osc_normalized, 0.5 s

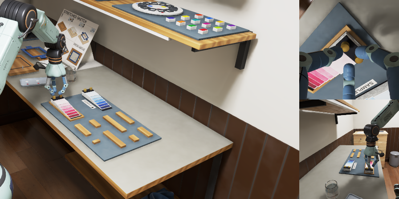R 381 372 72, 0 0 -100, 92 40 0, 22, tips 0 -19 146, 16 9 146, -17 10 146. Base. Camera -144 -1111 833, 53 72 -44, 83 -54 10

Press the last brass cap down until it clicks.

[0.069, 0.013, 0.000, 0.000, 0.002, 0.574, 0.69, 0.000, 0.000, 0.000, 0.000, 0.000, 0.000, 0.000, 0.000, 0.000, 0.000, 0.000, 0.000]
